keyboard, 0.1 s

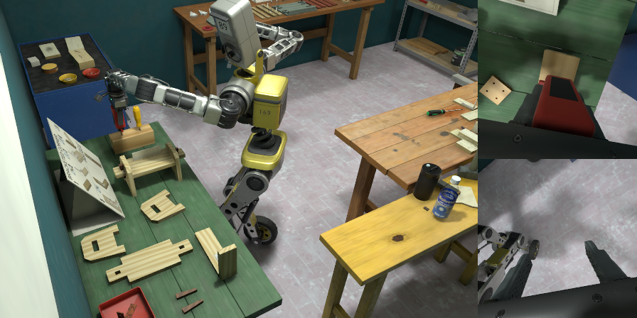R -43 936 1971, -23 97 -3, -13 0 99, 76. L -520 1013 1538, -7 100 -3, -48 -1 88, 42. Base. Camera 1988, 1 63 78, 100 -1 0

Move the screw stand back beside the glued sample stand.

L> f1 x10
